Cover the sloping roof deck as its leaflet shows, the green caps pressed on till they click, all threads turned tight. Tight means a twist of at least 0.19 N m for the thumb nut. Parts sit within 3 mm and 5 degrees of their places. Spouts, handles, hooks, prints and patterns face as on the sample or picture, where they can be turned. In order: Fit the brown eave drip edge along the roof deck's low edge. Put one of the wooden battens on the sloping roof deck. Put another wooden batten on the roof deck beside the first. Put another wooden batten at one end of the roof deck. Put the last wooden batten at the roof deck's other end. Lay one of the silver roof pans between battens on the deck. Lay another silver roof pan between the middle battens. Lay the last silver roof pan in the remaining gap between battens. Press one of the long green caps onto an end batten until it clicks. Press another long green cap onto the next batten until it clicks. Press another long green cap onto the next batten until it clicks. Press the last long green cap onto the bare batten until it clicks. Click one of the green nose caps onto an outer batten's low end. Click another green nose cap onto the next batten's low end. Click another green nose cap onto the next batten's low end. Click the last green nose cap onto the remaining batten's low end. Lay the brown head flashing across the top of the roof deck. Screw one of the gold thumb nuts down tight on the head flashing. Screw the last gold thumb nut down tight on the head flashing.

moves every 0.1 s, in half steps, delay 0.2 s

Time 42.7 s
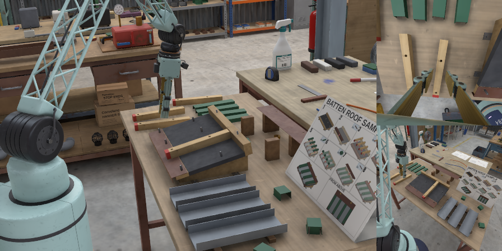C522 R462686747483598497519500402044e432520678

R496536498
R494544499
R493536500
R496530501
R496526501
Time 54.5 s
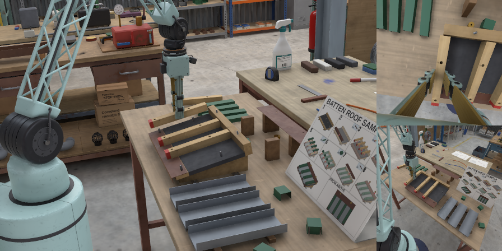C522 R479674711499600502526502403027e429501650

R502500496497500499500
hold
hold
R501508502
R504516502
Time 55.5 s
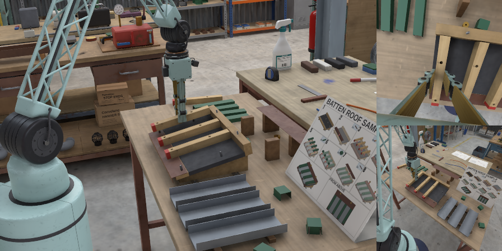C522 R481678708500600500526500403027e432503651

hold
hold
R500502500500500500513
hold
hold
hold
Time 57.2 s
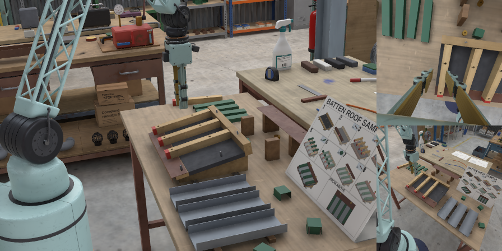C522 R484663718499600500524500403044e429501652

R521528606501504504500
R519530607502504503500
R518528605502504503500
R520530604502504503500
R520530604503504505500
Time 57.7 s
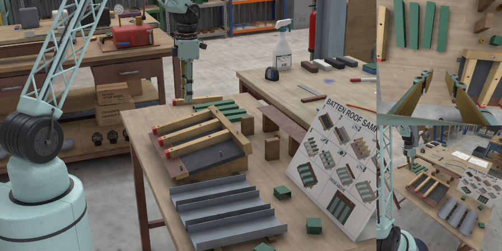C522 R489667742494600497521498402044e436514668

R518528605505504504500
R521528606505506504500
R519528607504506502500
R521530606504504502500
R519530607504504502500
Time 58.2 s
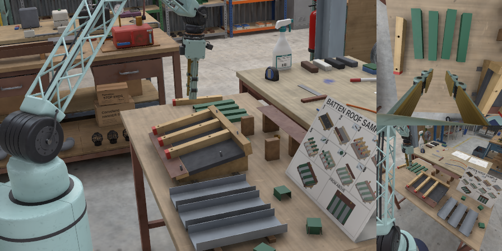C522 R494674770490599497517498401044e444534687

R521530606503504505500
R519530602503504505500
R519528595505504504500
R516526587504504502500
R516524576504504502500
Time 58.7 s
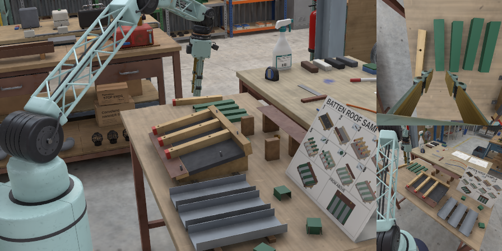C522 R499681799485599496513498401044e452568708

R512522562
R508514542506502501500
R505508526
R503504512503502501500
hold
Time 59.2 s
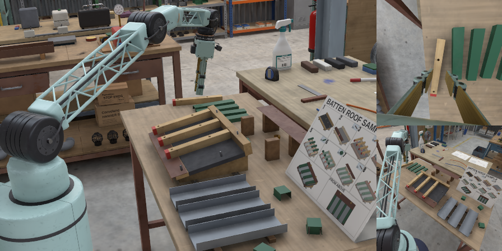C522 R502685815483599497511499401044e455592717

hold
hold
R500518500
R496538501
R493546500
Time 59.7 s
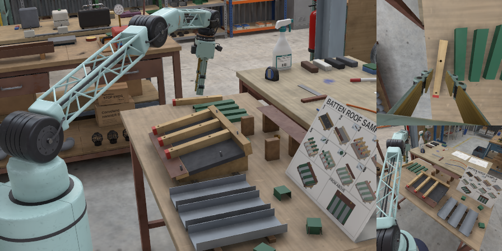C522 R503686816483599498510500400044e455593717

R493538500
R494528499
R496524501
R497512499
hold
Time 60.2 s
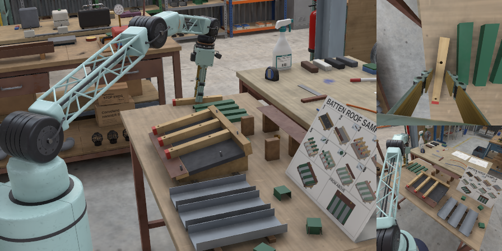C522 R501696816483598498510500400044e455594718

R500498500501500502500
R500498500501500502473
hold
R500500500
hold
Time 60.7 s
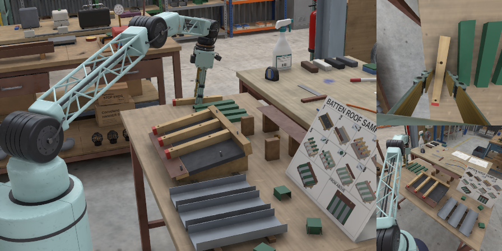C522 R501697816482598498510500400044e455594718

hold
hold
R500498500
R500478500
R502452496
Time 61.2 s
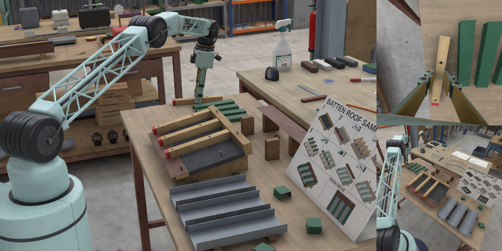C522 R501697816482598499510501400027e455593717

R502428477
R501426454
R500440431499498498500
R499462415499496498500
R499478403498496497500
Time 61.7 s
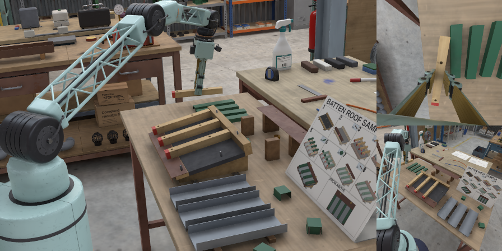C522 R501682807483599499510501401027e454574710

R500476397
R501474392496498498500
R501474392496496498500
R498476391496496498500
R500474390495496496500
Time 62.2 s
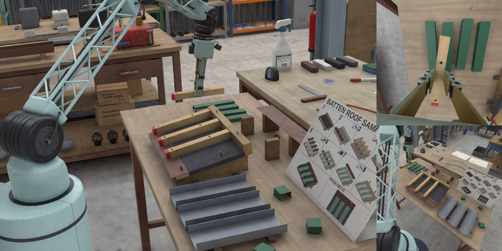C522 R501676780486599500513502401027e450544692

R501476392
R501476392496498498500
R501476392496498498500
R499474393496496498500
R502474394
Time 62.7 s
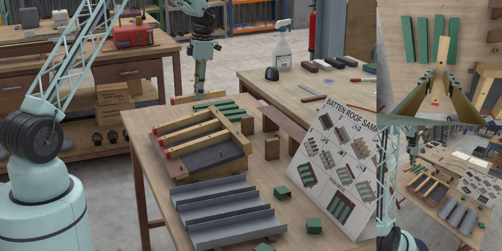C522 R501670751489599500515502401027e446523673

R502476394494498499500
R502476394496498498500
R501476392496496498500
R501476392
R502476394494498499500
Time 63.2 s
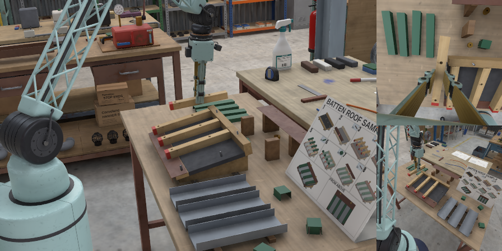C522 R501665725492600500517502402027e443511658

R502476394496498498500
R502476394496496498500
R503476391496496498500
R504476392
R502476394496498498500
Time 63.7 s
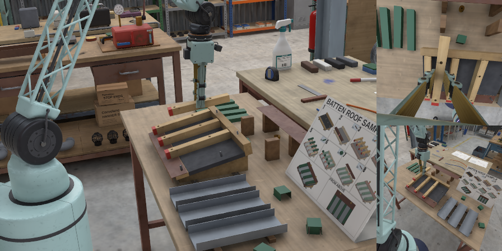C522 R501658693494600501520502402027e435497635

R502476394496498498500
R504476392496498498500
R504476392496498498500
R504476392496496498500
R504476392
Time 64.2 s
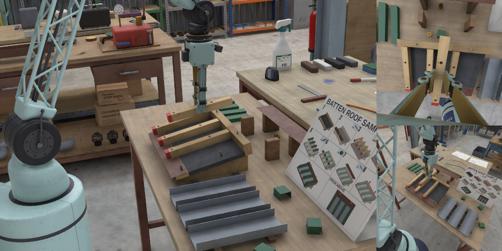C522 R500652665497600501522502403027e428489617

R504480392496498498500
R504486392495496496500
R505504394495496496500
R508532402
R510562424494500499500
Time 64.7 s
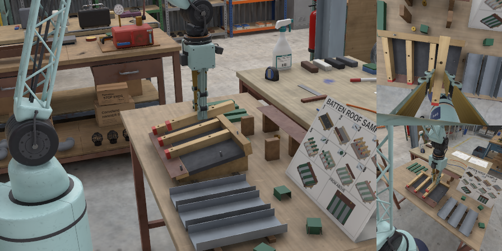C522 R500649636500600502526502403027e420484603

R512582452
R511586476
R509576492
R506556498
R506538501
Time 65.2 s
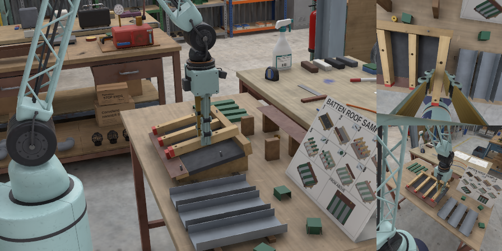C522 R502666624499600500526501403027e431488602

R504520502
hold
R500500500
hold
hold
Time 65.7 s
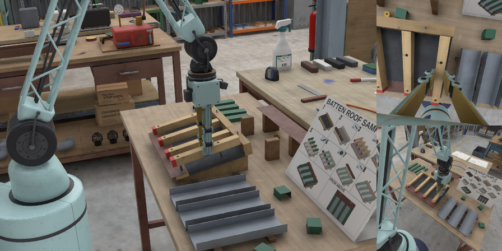C522 R503673624500600500526500403027e439491605

R501504502
R504512502503500501500
R506518501
R504518499
R503518501
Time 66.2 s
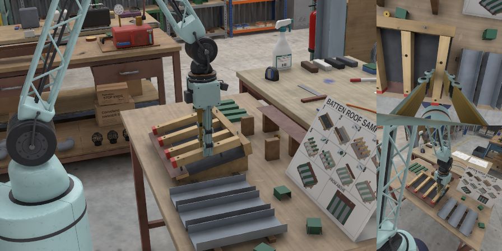C522 R503676624500600501526501403027e441492605

R504524502
R504520502
hold
hold
R500502500500500500513
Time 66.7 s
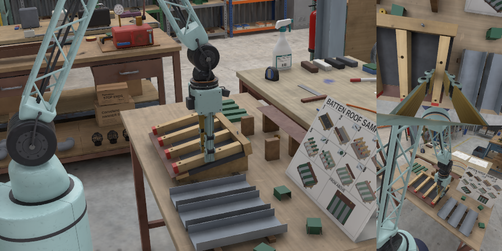C522 R504680625500600501526501403027e445495606

hold
hold
hold
R502494499
R502474499
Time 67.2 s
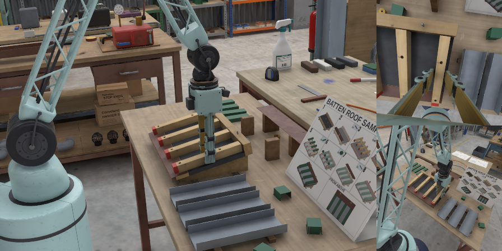C522 R504680625500600501526501403040e446495606

R502452496500500500540
R511436481500500500540
R524438460500500500540
R541456435500500500540
R555480419498500501537
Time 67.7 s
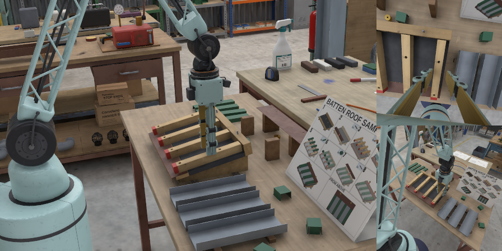C522 R507668620500600501526501403061e437490601

R561500410
R556516413
R545544430
R532568450
R517572472
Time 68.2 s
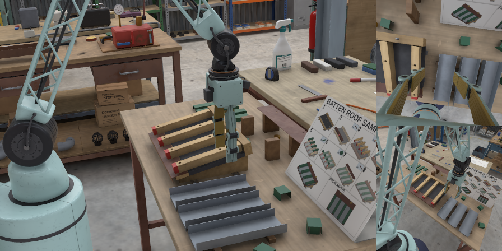C522 R520669600499600502526502403098e446494591

R507562488
R501546497
R497530499
R499512498
R500504500
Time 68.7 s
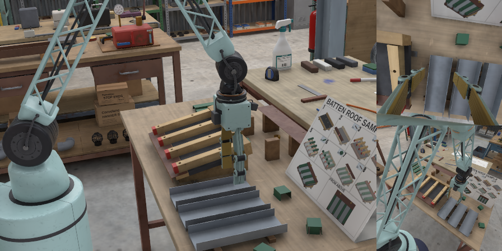C522 R523683596499600501526501403098e457500590

hold
hold
R500514500
R498526501
R500530500
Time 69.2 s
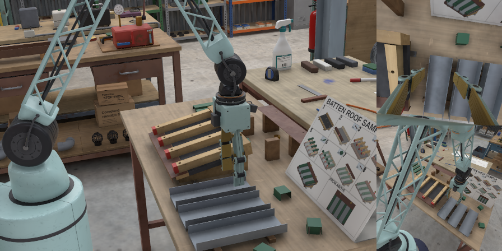C522 R523685596500600500526500403098e459501591

R500522500
R500512500
R500504500
hold
R500500500500500500478
